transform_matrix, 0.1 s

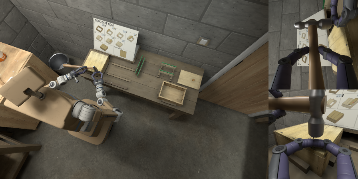R 427 -69 83, 82 57 0, 57 -82 0, 0, tips 0 -7 130, 0 5 131. L 399 3 153, 78 -62 1, 4 4 -100, 15, tips 0 18 146, 0 -14 145. Base. Camera -16 -629 1385, 29 12 -95, 35 -94 -1
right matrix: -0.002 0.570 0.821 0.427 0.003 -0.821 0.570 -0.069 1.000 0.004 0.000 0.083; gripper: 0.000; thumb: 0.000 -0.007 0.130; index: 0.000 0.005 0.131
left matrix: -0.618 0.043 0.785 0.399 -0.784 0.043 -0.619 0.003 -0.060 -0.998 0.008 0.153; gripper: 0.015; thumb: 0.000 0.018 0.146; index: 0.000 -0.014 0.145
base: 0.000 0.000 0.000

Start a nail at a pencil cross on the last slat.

right matrix: -0.001 0.571 0.821 0.426 0.002 -0.821 0.571 -0.069 1.000 0.003 -0.001 0.082; thumb: 0.000 -0.004 0.128; index: 0.000 0.000 0.128
left matrix: -0.620 0.106 0.778 0.404 -0.783 -0.152 -0.603 -0.017 0.054 -0.983 0.177 0.246; gripper: 0.000; thumb: 0.000 -0.011 0.130; index: 0.000 0.023 0.122
